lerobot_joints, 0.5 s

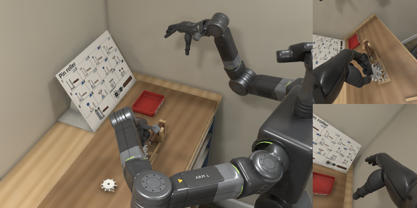R joints 67 13 -17 100 14 -102 18, 597 -181 331, 38 -1 -92, 92 0 38, 96, tips 15 -12 123, 21 106 124, 4 106 125, -13 107 122, -28 104 102. L joints 110 62 -108 102 120 -56 -38, 456 232 159, 0 1 -100, -36 93 1, 33, tips 14 -23 125, 23 -71 125, 6 -71 126, -10 -40 66, -22 -39 60. Torso joints 319. Base. Camera -148 914 1100, 47 -61 -64, -78 -62 1
{"right_j1.pos": 66.8, "right_j2.pos": 12.7, "right_j3.pos": -16.7, "right_j4.pos": 100.0, "right_j5.pos": 13.9, "right_j6.pos": -101.7, "right_j7.pos": 18.5, "right_grip.pos": 100, "right_thumb_x.pos": 15.0, "right_thumb_y.pos": -12.1, "right_thumb_z.pos": 123.1, "right_index_x.pos": 21.1, "right_index_y.pos": 105.7, "right_index_z.pos": 124.2, "right_middle_x.pos": 4.0, "right_middle_y.pos": 106.3, "right_middle_z.pos": 125.3, "right_ring_x.pos": -12.5, "right_ring_y.pos": 106.7, "right_ring_z.pos": 121.6, "right_little_x.pos": -28.1, "right_little_y.pos": 104.4, "right_little_z.pos": 102.2, "left_j1.pos": 110.1, "left_j2.pos": 61.8, "left_j3.pos": -107.9, "left_j4.pos": 101.5, "left_j5.pos": 119.7, "left_j6.pos": -56.4, "left_j7.pos": -37.9, "left_grip.pos": 34, "left_thumb_x.pos": 14.5, "left_thumb_y.pos": -23.3, "left_thumb_z.pos": 124.6, "left_index_x.pos": 23.2, "left_index_y.pos": -70.6, "left_index_z.pos": 125.3, "left_middle_x.pos": 6.3, "left_middle_y.pos": -71.2, "left_middle_z.pos": 125.5, "left_ring_x.pos": -9.8, "left_ring_y.pos": -40.1, "left_ring_z.pos": 65.7, "left_little_x.pos": -21.5, "left_little_y.pos": -38.9, "left_little_z.pos": 59.6, "t1.pos": 318.8, "forward.pos": 0.0, "left.pos": 0.0, "turn_left.pos": 0.0}

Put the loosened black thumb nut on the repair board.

{"right_j1.pos": 66.9, "right_j2.pos": 12.7, "right_j3.pos": -16.7, "right_j4.pos": 100.2, "right_j5.pos": 14.0, "right_j6.pos": -101.9, "right_j7.pos": 18.5, "right_grip.pos": 100, "right_thumb_x.pos": 14.9, "right_thumb_y.pos": -12.0, "right_thumb_z.pos": 123.1, "right_index_x.pos": 21.1, "right_index_y.pos": 105.6, "right_index_z.pos": 124.2, "right_middle_x.pos": 3.9, "right_middle_y.pos": 106.3, "right_middle_z.pos": 125.3, "right_ring_x.pos": -12.6, "right_ring_y.pos": 106.7, "right_ring_z.pos": 121.6, "right_little_x.pos": -28.2, "right_little_y.pos": 104.3, "right_little_z.pos": 102.2, "left_j1.pos": 100.9, "left_j2.pos": 44.5, "left_j3.pos": -99.2, "left_j4.pos": 75.9, "left_j5.pos": 133.6, "left_j6.pos": -94.5, "left_j7.pos": -97.2, "left_grip.pos": 34, "left_thumb_x.pos": 14.6, "left_thumb_y.pos": -23.2, "left_thumb_z.pos": 124.6, "left_index_x.pos": 23.2, "left_index_y.pos": -70.6, "left_index_z.pos": 125.3, "left_middle_x.pos": 6.3, "left_middle_y.pos": -71.2, "left_middle_z.pos": 125.5, "left_ring_x.pos": -9.8, "left_ring_y.pos": -40.2, "left_ring_z.pos": 65.3, "left_little_x.pos": -21.2, "left_little_y.pos": -39.0, "left_little_z.pos": 59.2, "t1.pos": 318.7, "forward.pos": -0.1, "left.pos": 0.0, "turn_left.pos": 0.0}
